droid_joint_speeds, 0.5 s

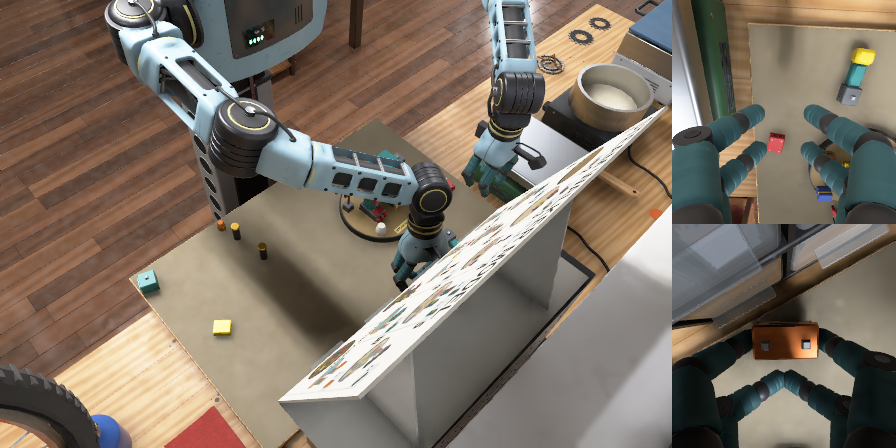R joints 84 6 -108 56 -101 69 -6, 604 -60 909, 23 -12 -97, -48 -88 0, 41, tips 19 -27 130, 19 30 131, -19 5 124, -19 -5 124. L joints 94 32 -104 78 -84 79 -44, 553 170 985, 0 0 -100, 3 -100 0, 31, tips 19 24 131, 19 -24 131, -19 -23 131, -19 23 131. Torso joints 765. Base. Camera 853 -526 1796, -42 40 -81, 67 74 2

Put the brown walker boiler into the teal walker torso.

[0.40, 0.30, 0.14, 0.84, 0.10, 0.32, 0.19, 0.76, 0.000, 0.000, 0.000, 0.000, 0.002, 0.000, 0.000, 0.002, 0.002, 0.000, 0.000, 0.000, 0.00, 0.00, 0.00, 0.00, 0.00, 0.00, 0.00, 0.72, 0.000, 0.000, 0.000, 0.000, 0.000, 0.000, 0.000, 0.000, 0.000, 0.000, 0.000, 0.000, 0.000, 0.000, 0.000, 0.000]
